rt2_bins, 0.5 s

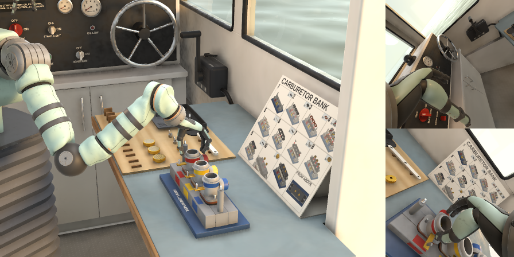R 277 -626 126, 0 -2 -100, 85 -53 2, 48, tips 13 9 105, 18 69 106, 3 70 105. L 440 369 383, 0 0 -100, -100 0 0, 81, tips 13 10 103, 18 -89 104, 3 -89 105. Base. Camera -817 -1516 786, 72 58 -39, 63 -78 0

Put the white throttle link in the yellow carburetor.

0 159 143 159 130 128 128 148 128 133 128 127 121 128 128 122 128 128 128 128 128 128 128 0 128 128 128 128 128 128 128 128 128 128 128 128
